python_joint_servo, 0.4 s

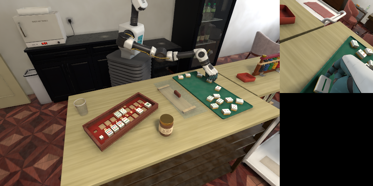R joints 74 -18 37 -21 -69 41, 767 -41 32, 3 19 -98, 93 -37 -4, 21, tips 15 21 124, 14 70 125, 7 43 67, -10 40 60, -21 40 54. Torso joints 203. Base. Camera 777 -1123 611, -42 69 -60, 86 50 -3
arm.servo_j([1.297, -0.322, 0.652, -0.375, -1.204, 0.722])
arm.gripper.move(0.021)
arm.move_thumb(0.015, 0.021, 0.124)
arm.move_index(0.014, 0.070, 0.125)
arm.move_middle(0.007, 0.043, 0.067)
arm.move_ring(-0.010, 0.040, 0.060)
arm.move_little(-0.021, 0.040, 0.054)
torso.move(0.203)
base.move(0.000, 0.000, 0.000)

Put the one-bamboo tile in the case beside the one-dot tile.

arm.servo_j([1.280, -0.288, 0.882, -0.281, -1.384, 0.552])
arm.gripper.move(0.005)
arm.move_thumb(0.017, 0.036, 0.121)
arm.move_index(0.016, 0.056, 0.121)
arm.move_middle(0.007, 0.043, 0.064)
arm.move_ring(-0.010, 0.041, 0.057)
arm.move_little(-0.021, 0.041, 0.052)
